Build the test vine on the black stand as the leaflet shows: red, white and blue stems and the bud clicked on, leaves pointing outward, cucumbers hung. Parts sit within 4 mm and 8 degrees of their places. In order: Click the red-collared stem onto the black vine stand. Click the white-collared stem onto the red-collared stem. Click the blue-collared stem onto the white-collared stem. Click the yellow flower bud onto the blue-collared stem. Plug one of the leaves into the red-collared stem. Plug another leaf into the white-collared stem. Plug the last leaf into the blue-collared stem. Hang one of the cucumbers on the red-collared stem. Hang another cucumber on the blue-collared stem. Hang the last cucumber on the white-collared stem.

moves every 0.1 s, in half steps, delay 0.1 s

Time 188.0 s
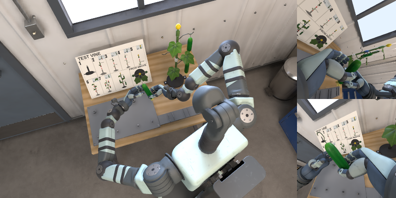C563 R482780402410537478492535593021t513522604i518556605m504555605r490553602e576711417 L474771405592469522508460409040t512487605i517435605m503434605r489434602e433770300

L518494502
L513496502
hold
hold
hold
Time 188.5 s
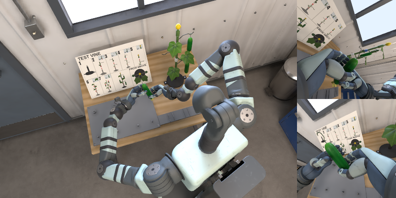C563 R482780402410537478492535593021t513522604i518556605m504555605r490553602e576711417 L476770406592469522508460409040t512487605i517435605m503434605r489434602e434771301

Lt500497500i500503500m500504500r500504500
Lt500495500i500505500m500505500r500506500
Lm500505500
Lt500496500i500505500m500506500r500506500
Lt500496500i500505500m500506500r500506500
Lt500496500m500506500r500506500
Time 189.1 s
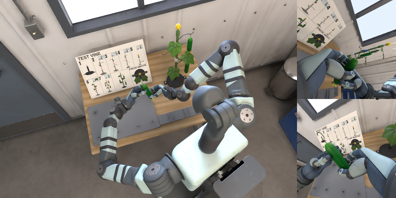C563 R482780402410537478492535593021t513521604i518555605m504555605r490553602e576711417 L476770406592469522508460409027t513481605i517442605m503442606r489442603e434771301

Lt500496500i500505500m500501500r500506500
Lt500501500i500505500r500501499
Lt500498500i501500500m500502499r500502499
Lt501492498i500502499m500504499r500503499
Lt501486496i500504498m500505498r501502500
